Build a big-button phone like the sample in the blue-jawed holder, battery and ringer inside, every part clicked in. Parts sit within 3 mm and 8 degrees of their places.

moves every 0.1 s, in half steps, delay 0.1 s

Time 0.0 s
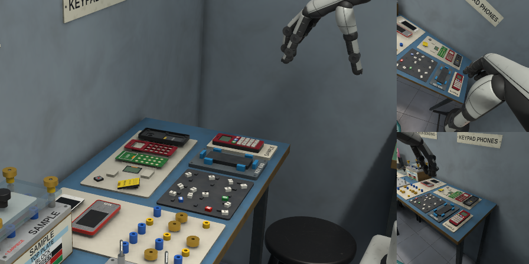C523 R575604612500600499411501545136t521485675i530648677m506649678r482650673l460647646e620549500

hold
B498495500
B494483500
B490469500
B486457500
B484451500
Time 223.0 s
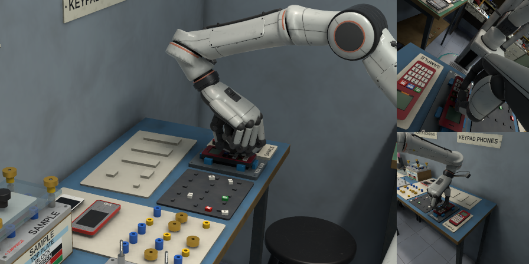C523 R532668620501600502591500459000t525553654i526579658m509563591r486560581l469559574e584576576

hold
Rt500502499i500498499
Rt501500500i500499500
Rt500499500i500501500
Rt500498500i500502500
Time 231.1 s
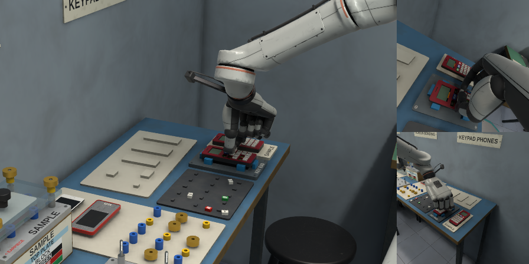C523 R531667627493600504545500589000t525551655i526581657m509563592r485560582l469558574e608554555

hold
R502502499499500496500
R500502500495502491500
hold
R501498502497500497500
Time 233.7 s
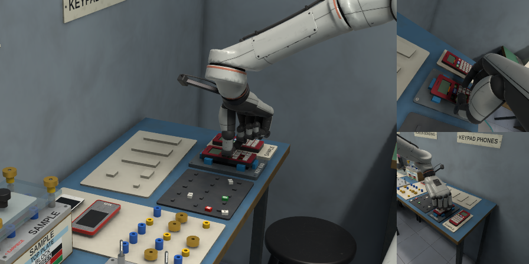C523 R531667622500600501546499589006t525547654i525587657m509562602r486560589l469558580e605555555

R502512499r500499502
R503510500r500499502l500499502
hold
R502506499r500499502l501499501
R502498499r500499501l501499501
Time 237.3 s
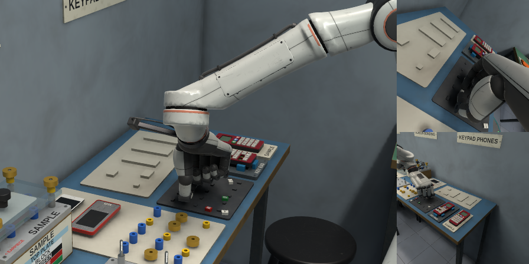C523 R504675578500600500530500595001t525550654i526583657m509561605r486557594l470556584e591562542

Rt500503500i500495500
Rt500498500i499500500
Rt500501498i500498498m500500498r500500498l500500499
Rt500502498i500497498m500499495r500500496l501500496
R504494502500498500500t500504498i501496498r500500496
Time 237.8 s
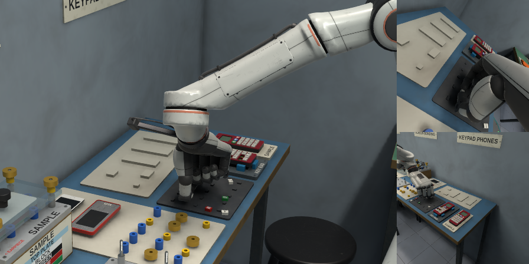C523 R504675578500600500530500595000t524551654i526581656m509561603r486557592l470556583e591562542

R509472508500494500500m500500495r500500496l501501496
R513450515498486501500m500500495r500500496l501501496
R518446521498472501500t501504499r500501496
R522456526501458502500m500500496r500501496l500501497
R523474530501448502500
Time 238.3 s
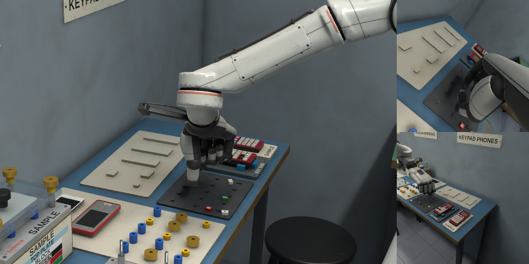C523 R508665583500600500509500600000t524551655i526580656m509561596r486558586l470557577e603555543

R523488530500442503500m500501497r500501497l500501498
R523494527500442503500
R522492526500442503500m500502498r499502498l500501498
R522492526500442503500
R522494529500444503500
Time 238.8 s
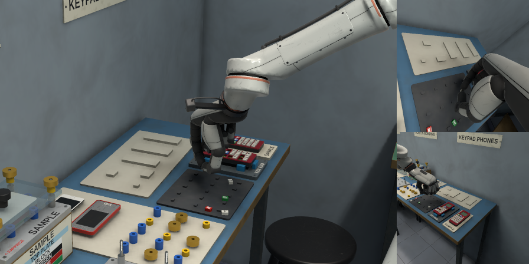C523 R513663590499600498455501589000t525551655i526581656m509563592r486559582l469559574e622549545

R519494526500450503500
R518494521500456503500
R515496518500462503500
R513496518500468503500
R510496515500472503500
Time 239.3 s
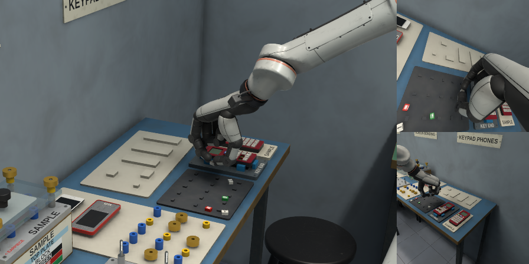C523 R517662595499600498425501566000t525551655i526581656m509563592r485560582l469559574e630547545

R510496512498476501500
R510498512498476501500
R509498514498476501500
R512498514498476501500
R510498512498474501500
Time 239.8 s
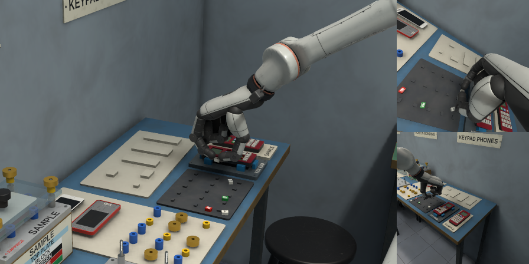C523 R519662598499600496411501546000t525551655i526580656m509563592r485560582l469559574e631547546

R510498512500474500500
R510500512500474500500
R512500514498470501500
R513500518498464501500
R514500520500458500500
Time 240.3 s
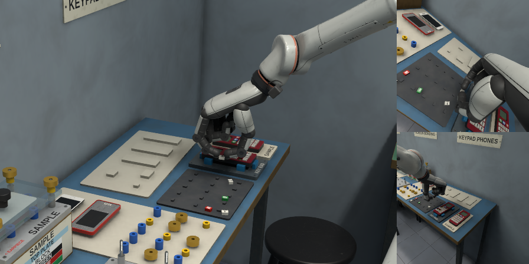C523 R522662602499600496402500520000t525551655i526580656m509563592r485560582l469559574e629548549

R517502523499452498500
R520504527497446500500
R522504529497442500500
R522504529499440498500
R523506527497440497500
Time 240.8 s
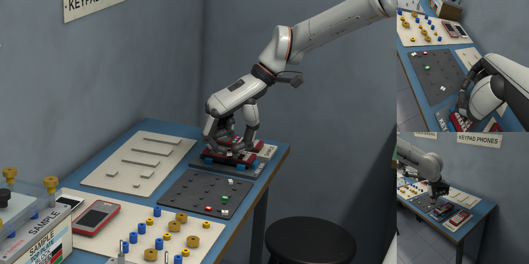C523 R526662609501600495404500471000t525551655i526580656m509563592r485560582l469559574e622551560

R523506527497440497500
R523506527497440497500
R522506526497442497500
R521508524499446496500
R519512523499452496500
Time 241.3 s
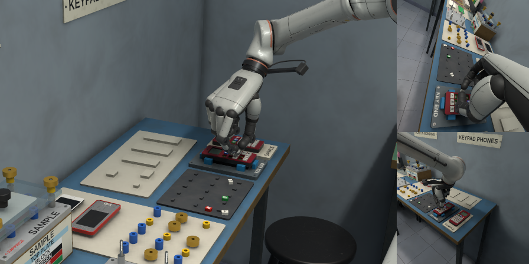C523 R532664616504600496434499425000t525551655i526580656m509563592r485560582l469559574e611559575

R517514517499462496500
R513514512499474496500
R507510505500486494500
hold
hold
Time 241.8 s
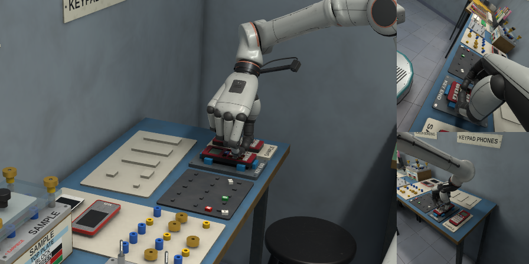C523 R535667620507600496456500410000t525551655i526581656m509563592r485560582l469559574e604565582

hold
R503498500500500500500
hold
R503500500
R503504497
R503504497
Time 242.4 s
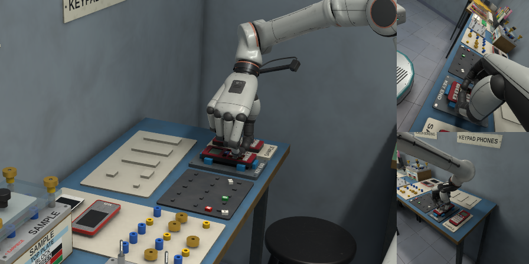C523 R535667620507600496456500410000t525551655i526580656m509563592r485560582l469559574e604566582

R502504499
hold
R501500502
R503500500502500506500
R504502499506500510500
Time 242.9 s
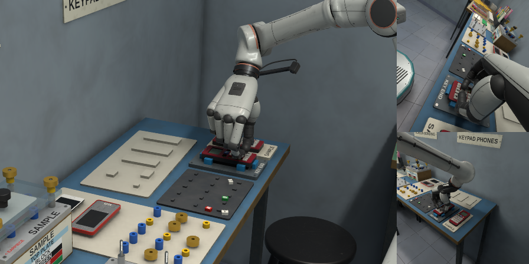C523 R535668620507600496456500410000t525551655i526581657m509563592r485560582l469559574e604565582

hold
hold
hold
Rt500502499i500498499
Rt500501500i500499500
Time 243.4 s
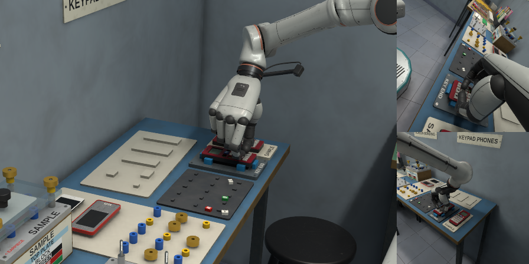C523 R535668620503600499456500410000t525551655i526581657m509563592r485560582l469559574e606564581

Rt500499500i500501500
Rt500498500i500502500
Rt500497500i500503500
Rt500496500i500503500
Rt500496500i500503500
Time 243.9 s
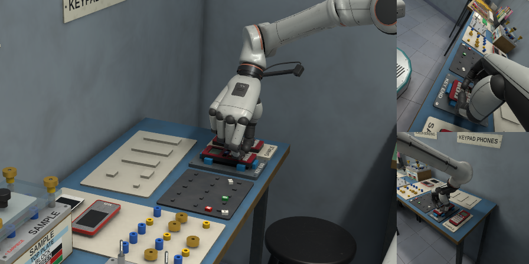C523 R535668620503600499456500410002t525550654i526583657m509563592r485560582l469559574e606564581

Rt500496501
hold
Rt500499501
R502498499t500499500r501500500l499500500
R502496499
R501494502500500503500
R502490506501500504500t500501500m500499504r499499503l501500502
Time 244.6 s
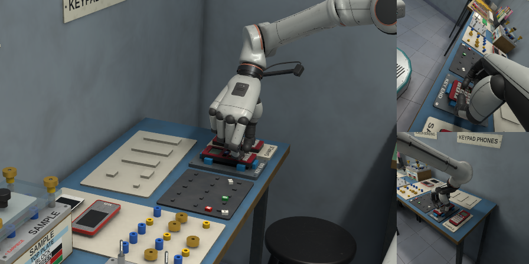C523 R535668620503600499456500410007t525546655i526586657m509563592r486560582l468559574e606564581

R503490510501500504500i499500500m500499508r499498506l502498507
R503494519m499500509r499499506
R502502521501500502500t500501500m499500508r500500505l500500504
R502508512m500499505r500500503l500500502
R501508502m500500503r500500503l500500502
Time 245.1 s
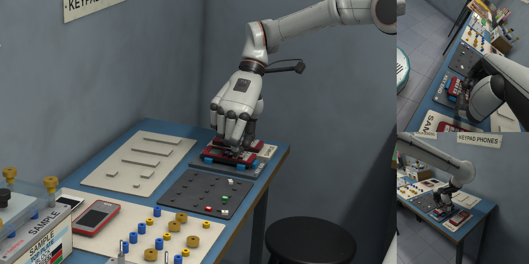C523 R535667624500600499456500410006t525547655i525586657m509562602r486558589l469557581e606565583

R502508499m500500502r500500503
R502510499r500500502l501500502
Rr500499502l501499501
R503502500i500501501l501499501
R503492500l501499501
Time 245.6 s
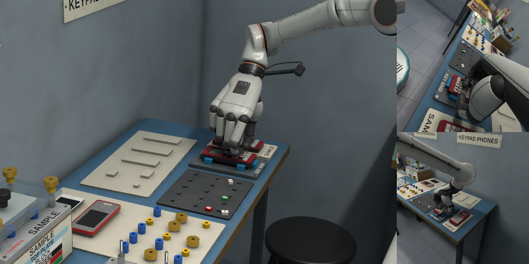C523 R535669624500600499456499410005t525547655i525585655m509561605r486558593l469557583e606565583

R503486500i500501502
hold
Ri499500500
Ri500499499
hold
hold
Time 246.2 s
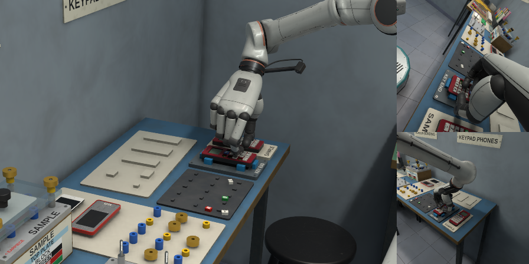C523 R535667625500600500456500410005t525547655i525586657m509561605r486557594l470556584e606565583

hold
R500498497
hold
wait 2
R513498494
R523500491
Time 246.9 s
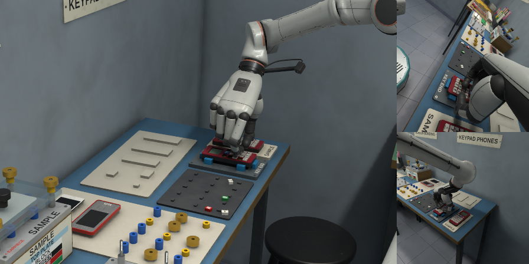C523 R536667624500600500456500410005t525547655i525586657m509561605r486557594l470556584e607564582

R518504493
R507510496
R502510499
R502508499
hold
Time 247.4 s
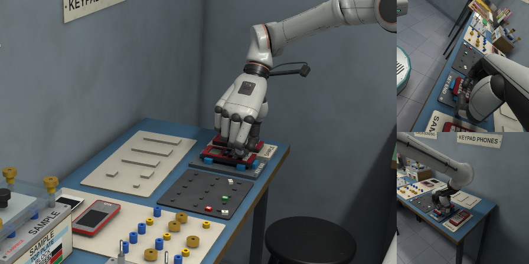C523 R538668623500600500456500410005t525547655i526586656m509561605r486557594l470556584e608563581

hold
R503496500i499501502
R503488500
R503488500i499501502
Ri500500499
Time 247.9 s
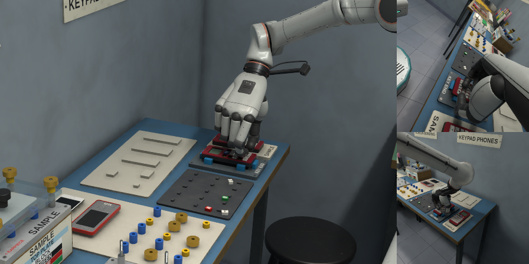C523 R538667623500600500456500410005t525547655i525587657m509561605r486557594l470556584e608563581

hold
hold
R497488481500496500500t499502500i500498500
R492480460500490500500t500502499i500498499r500500499
R483480428500486500500t500502500i500498500r501500500
R477486404500482500500t500501499r500500499
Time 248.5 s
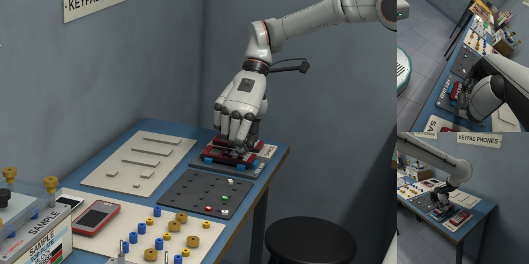C523 R537665619500600500459500409003t524548654i525586656m509561605r486557594l470556584e608562579

R474488389500480500500t501503499i501497499m500501497r500500497l500500498
R474492389500480500500t501500500i500499500m500501500r499500500l500500501
R474498389499480498500t500502500i500497499m500500499r500500499l500500499
R474502389497480500500t499499501i499500501m500500502r500500502l500500501
R474506389497480500500m500500502
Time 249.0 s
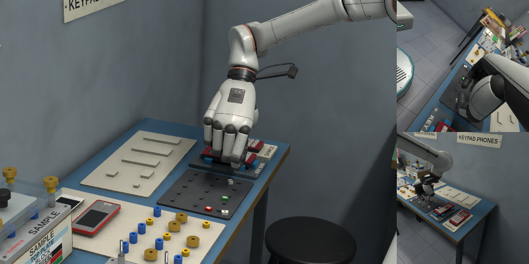C523 R530663591501600501476501403001t525550654i525584656m509562604r486557593l470555584e608557566

R476510394498480501500
R479522410498484501500
R485530429497490503500
R490530454496494501500
R496526474
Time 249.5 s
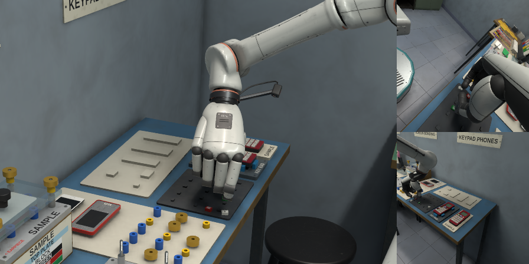C523 R524668564501600501492501400001t524550654i525584657m509562605r486557594l470556584e604556558

R499514490
R502502499
R501498502
hold
hold
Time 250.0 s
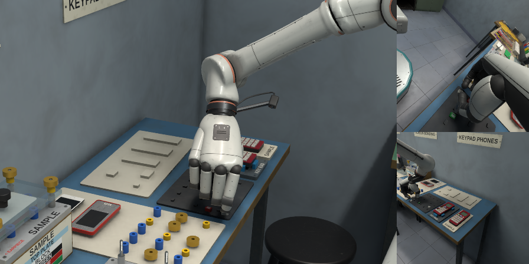C523 R523671561501600500494500400001t524550654i525584657m509562605r486557594l470555584e602557558

hold
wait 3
R502502499501498502500
R500508494
R499510493500498500500
R498510494
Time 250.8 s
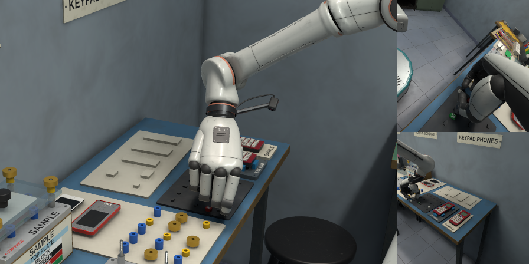C523 R522673560500600500494500400001t524550654i525584657m509562605r486557594l470555584e602557558

R500508497
R502506499t500503500i500497500
Rt500505500i501495500
Ri501494500
Rt500504500i501494499
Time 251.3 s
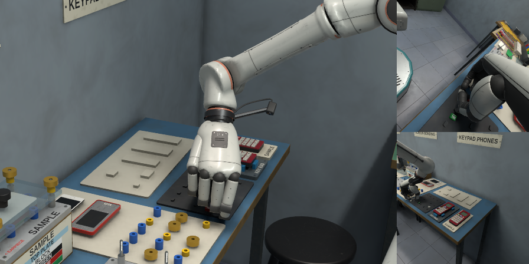C523 R522675560500600500495500400000t524553654i526581657m509562605r486557594l470555584e600558558

Rt500503500i500498499
Rt500501499i500498498m500500499r500500499
Rt501502497i501496497m500500496r500500496l501501497
Rm500499495l501501496
R504494502t501504498m500500495r500500496
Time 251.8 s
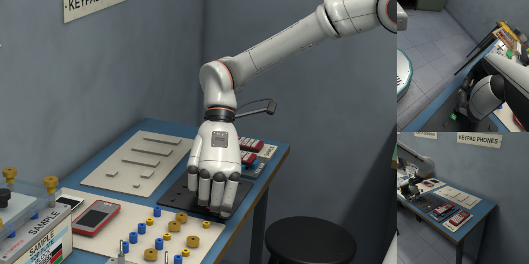C523 R522675560500600500495500400000t524553654i526579656m509562603r486557591l470556582e600558558

R504476507500504500500i500496499m500500495r500500496l501501497
R504456517500510500500m500500496r500500496l500501497
R504448533500522500500m500500496r500501496l500501497
R506452545499536498500m500500496r500501496l500501497
R508468553499548498500
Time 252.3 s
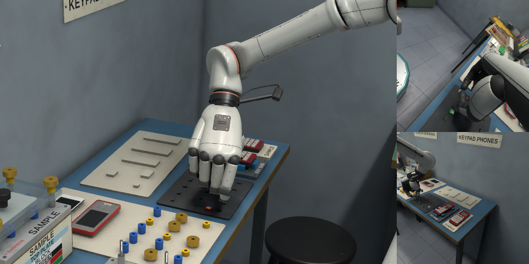C523 R522666565500600500482500402000t524553654i526579657m509562596r486557585l470558577e605556558

R508486559499554498500m500501497r500501497l500501497
R508492559499558498500
R508494559499558498500m500501498r499502498
R508492559500558500500
R509494558502556499500
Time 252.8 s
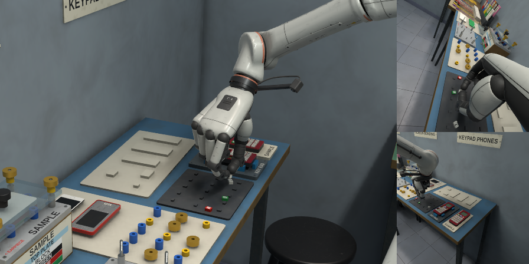C523 R524662581502600497435499424000t524553654i526579657m509563592r486559582l469559574e615552559

R509496558502556499500
R508498559500556500500
R508500559500558500500
R508502559501558502500
R508504559501558502500
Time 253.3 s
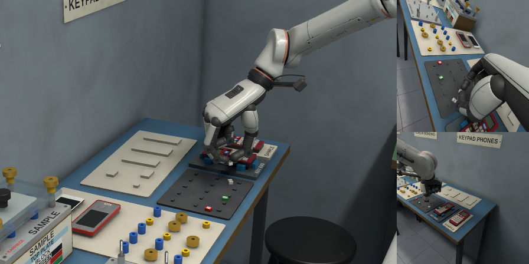C523 R526662598501600494403500474000t524553654i526579657m509563591r486560581l469559574e624549556

R508504559500558500500
R508506559500556500500
R509506558501554502500
R507506552503550500500
R505508543502544499500
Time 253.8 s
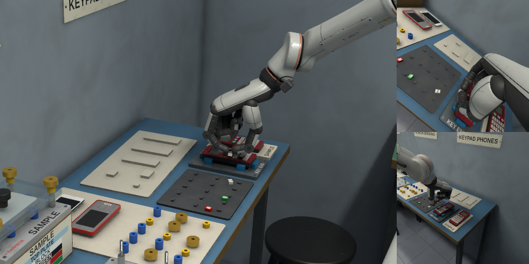C523 R527664613498600491403500522000t524553654i526579657m509563591r486560581l469559574e627549554

R505514530503534500500
R504516520503522500500
R503510510503510500500
R501504502
hold
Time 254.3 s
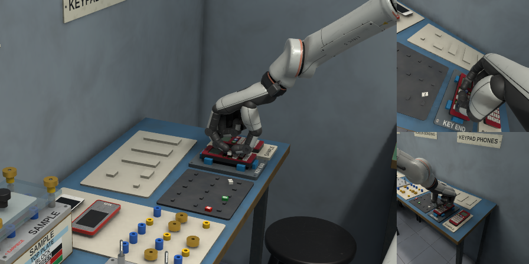C523 R528667619496600492410500544000t524553654i526579657m509563591r486560581l469559574e627549554

hold
hold
hold
R500502500500498500500
R500504500500496500500
R501504502500496500500
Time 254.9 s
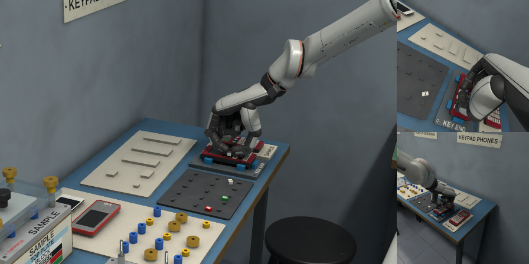C523 R528668619496600493409500542000t524553654i526579657m509563591r486560581l469559574e626549555

R503504500
hold
R504500499502500499500
R503500497506500498500
R500502497509500495500
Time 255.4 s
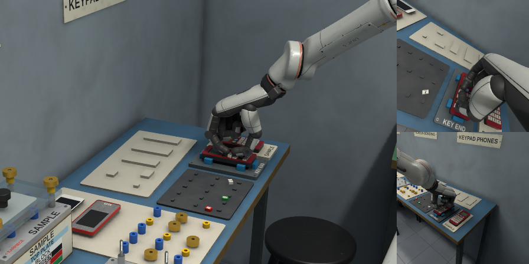C523 R528668619497600494409500542000t525553654i526579657m509563591r486560581l469559574e626549555

R500502497507500496500
hold
hold
hold
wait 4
Rt500502500i501498499
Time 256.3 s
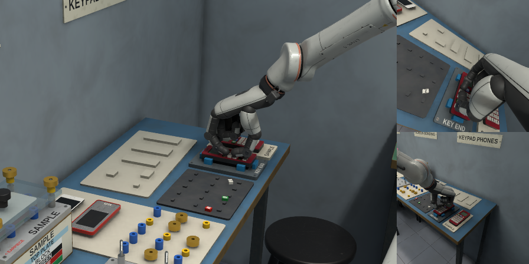C523 R528669619499600498409500542000t524553654i526579657m509563591r486560581l469559574e626549554

Rt500501500i500499500
Rt500499500i500501500
Rt500498500i499502500
Rt500497500i500503500
Rt500496500i500503500
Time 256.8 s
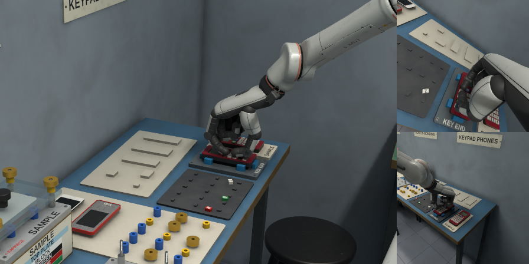C523 R528669619499600498409500542000t524553654i526580658m509563591r486560581l469559574e626549554

Rt500495500i500503500
Rt500495500
hold
hold
Rt500499501
R502496499
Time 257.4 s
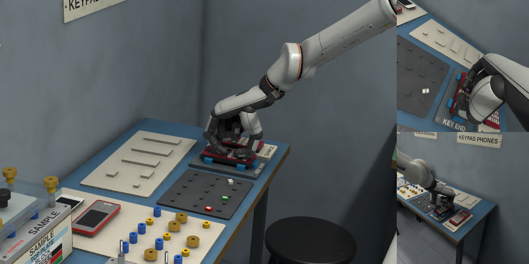C523 R528669619499600498409500542005t524547654i526584658m509563591r486560581l469559574e626549554

R502494499r501500500l499500500
R506490498504500499500t500501500i499501499m500500502r501499502l500499502
R512490498t500503500i500501499m500499508l500498505
R520494499m500499510r499498509l501499505
R520502499m499499509l501498507
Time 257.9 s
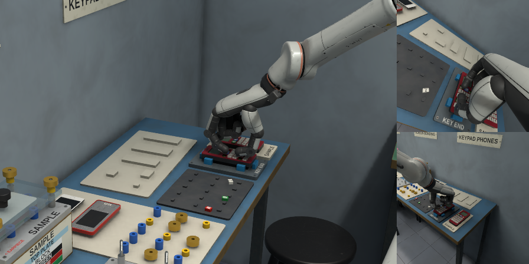C523 R530667619499600500409500542003t524548655i525585657m509562596r487558584l469557577e628548552

R512508498i500499500m500499505
R503510500m500500503r500500503l501498504
R501510502m500501503r500500503l501500502
R503510500
hold
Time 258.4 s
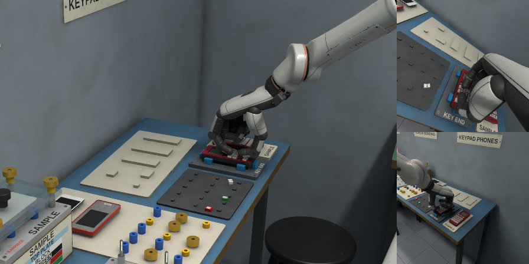C523 R531669619499600500409499542002t524549655i526583656m509561604r486557592l470555584e628548552

R504502499i499501501
R504492499
R504488499i499501501
hold
hold
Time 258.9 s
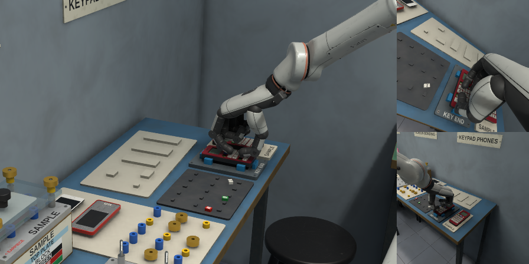C523 R532668619500600500409500542002t524549655i525584657m509562605r486557593l470556584e629548551

R500498500i500499500
hold
R498494491t500498500i500502500
R493484477500502500500
R486480452500504500500
R478484422500504500500
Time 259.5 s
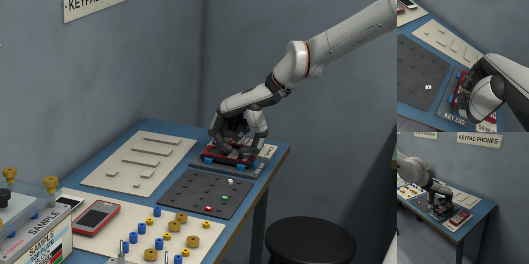C523 R531666617500600500409500542004t524548655i525586657m509562605r486557593l470556584e630548550

R474488407500506500500
R472492405500506500500
R472494405500506500500
R474500407497506500500
R472502408497506500500
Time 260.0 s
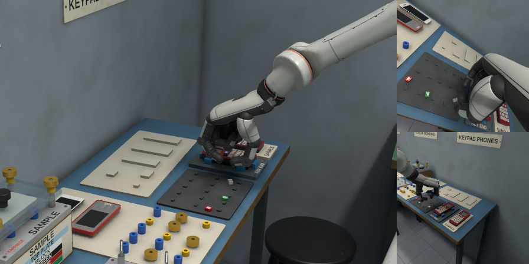C523 R524663593500600501412499547005t524548655i525586657m509562605r486557593l470556584e637547543

R472508405497506500500
R471514404
R476524416498504501500
R481532435
R489532457497502500500
